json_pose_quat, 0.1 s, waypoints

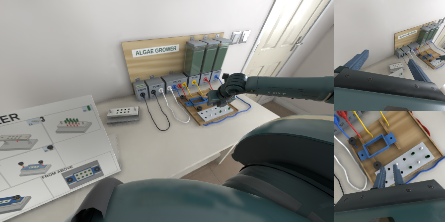R 410 -456 945, 47 -20 -86, -40 -92 0, 21. L 413 173 1360, 82 -46 -35, -56 -79 -26, 110. Base. Head -26 43. Camera 103 -36 1328, 65 -32 -69, -44 -90 0
{"right": {"position": [0.410, -0.456, 0.945], "rotation": [0.052, 0.944, -0.195, 0.261], "gripper": 0.021}, "left": {"position": [0.413, 0.173, 1.360], "rotation": [0.065, 0.756, -0.320, 0.567], "gripper": 0.110}, "base": [0.000, 0.000, 0.000], "head": [-0.457, 0.759]}

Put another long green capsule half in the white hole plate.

{"right": {"position": [0.386, -0.510, 0.933], "rotation": [0.064, 0.935, -0.233, 0.259]}, "base": [0.000, 0.000, 0.001], "head": [-0.468, 0.759]}
